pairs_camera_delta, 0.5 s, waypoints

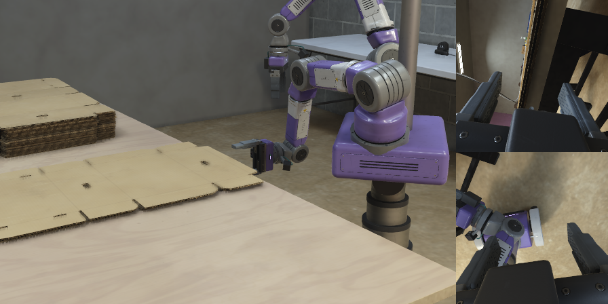R 168 -201 2199, 1 95 30, 26 -29 92, 94. L 28 27 2051, -86 16 -48, 1 96 30, 80. Camera 637, -1 -95 -30

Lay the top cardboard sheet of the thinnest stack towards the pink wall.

R: position x=+0 y=+0 z=+0 | L: position x=-60 y=+16 z=-30 rotation rx=+0.2 ry=+0.4 rz=-0.1
